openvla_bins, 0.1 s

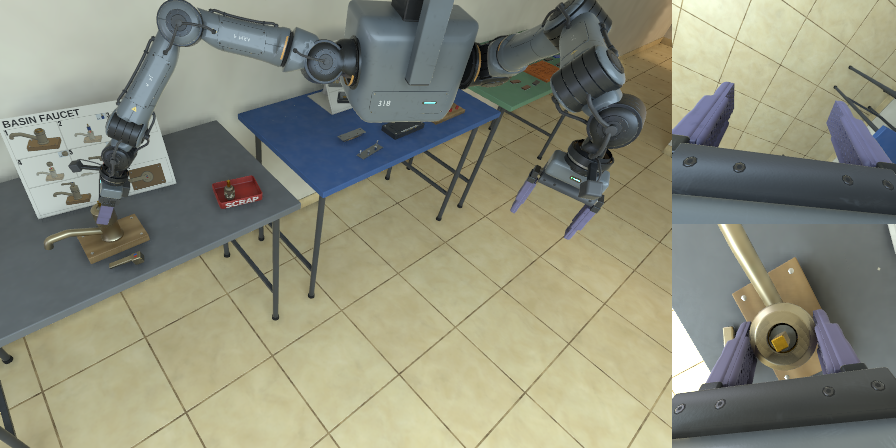R -659 -34 1158, -49 71 50, -36 -69 63, 57. L 391 -12 772, -19 70 69, -84 -48 25, 94. Base. Camera 993, 11 -69 -71

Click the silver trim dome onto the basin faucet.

128 128 128 128 128 128 187 128 128 128 128 128 128 255 128 128 128
